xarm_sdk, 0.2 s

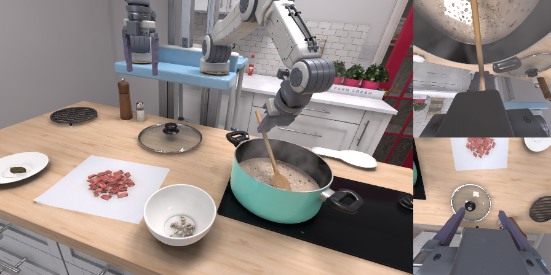R 608 38 1179, 0 0 -100, 0 -100 0, 80. L 597 440 1057, -57 -28 -77, 48 -88 -4, 11. Camera 1221 440 1321, -85 -24 -46, -31 95 8
right.set_servo_cartesian([608.0, 37.6, 1179.0, -180.0, 0.0, 0.0])
right.set_gripper_position(850)
left.set_servo_cartesian([597.4, 440.1, 1057.5, -177.1, 39.2, 30.6])
left.set_gripper_position(117)

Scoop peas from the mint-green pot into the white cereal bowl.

right.set_servo_cartesian([607.9, 37.5, 1179.2, -180.0, 0.0, 0.0])
left.set_servo_cartesian([613.2, 448.9, 1040.6, -177.4, 36.4, 30.3])
left.set_gripper_position(0)
